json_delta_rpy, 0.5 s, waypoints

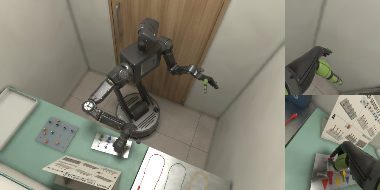R 393 -526 61, 0 0 -100, 17 -99 0, 2, tips 15 34 125, 16 58 126, 7 45 63, -10 43 56, -22 42 50. L 522 278 183, 82 -29 -50, -29 -95 9, 96, tips 15 12 123, 21 -106 124, 4 -106 125, -13 -107 122, -28 -104 102. Base. Camera 757 -723 1542, -35 36 -86, 68 74 3

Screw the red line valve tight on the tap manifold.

{"right": {"position": {"x": 0.4, "y": -0.4, "z": 0.5}, "rotation": {"roll": -0.3, "pitch": 0.4, "yaw": -10.2}, "grip": 0.00, "thumb": {"thumb_x": 3.1, "thumb_y": 18.6, "thumb_z": -6.3}, "index": {"index_x": 2.9, "index_y": -17.1, "index_z": -6.6}, "middle": {"middle_x": -0.1, "middle_y": -0.4, "middle_z": 0.3}, "ring": {"ring_x": -0.2, "ring_y": 0.3, "ring_z": -0.2}, "little": {"little_x": 0.4, "little_y": 0.0, "little_z": 0.0}}, "left": {"position": {"x": -0.3, "y": 0.1, "z": 0.2}, "rotation": {"roll": 0.0, "pitch": -0.1, "yaw": 0.0}}, "base": {"forward": 0.1, "left": 0.0, "turn_left": 0.0}}
